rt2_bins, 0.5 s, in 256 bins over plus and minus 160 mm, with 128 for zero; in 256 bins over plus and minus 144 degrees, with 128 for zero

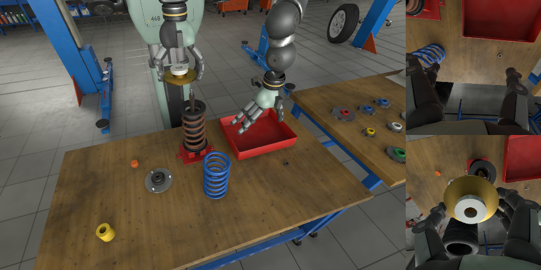R 464 -34 412, 0 -1 -100, 7 100 -1, 97, tips 0 -61 145, 23 49 147, 0 54 147, -23 47 147. L 585 211 247, 0 0 -100, 0 100 0, 126, tips 0 75 145, 23 -101 131, 0 -73 147, -23 -96 135. Base. Camera 990 -126 686, -67 20 -72, 30 95 -2

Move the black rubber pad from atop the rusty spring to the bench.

0 165 55 60 128 128 119 88 128 128 128 128 128 128 128 128 128 128 128 128 83 58 198 128 128 128 0 128 128 128 128 128 128 128 128 128 128 128 128 128 128 128
